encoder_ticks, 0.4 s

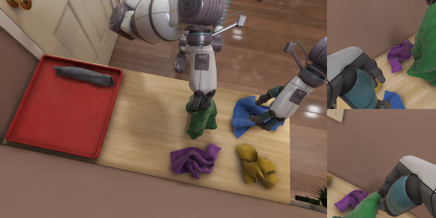R joints 79 25 -32 117 25 -94 46, 781 -71 253, 25 17 -95, 97 -1 26, 0, tips 21 50 154, 28 66 154, 4 59 154. L joints 119 55 -92 112 66 -56 55, 750 147 162, -5 -17 -98, -98 22 1, 41, tips 21 -27 153, 30 -89 154, 6 -89 154. Torso joints 400. Base. Camera 980 -177 765, -29 -1 -96, -14 99 3
2941,2335,1682,3381,2333,973,2575,0,21,50,154,28,66,154,4,59,154,3404,2674,1003,3326,2801,1406,2678,41,21,-27,153,30,-89,154,6,-89,154,400,0,0,2048

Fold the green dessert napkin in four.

2945,2364,1709,3372,2345,966,2562,0,26,85,136,29,43,143,7,49,148,3404,2674,1003,3326,2801,1406,2678,42,21,-27,153,30,-89,154,6,-88,154,400,0,0,2048
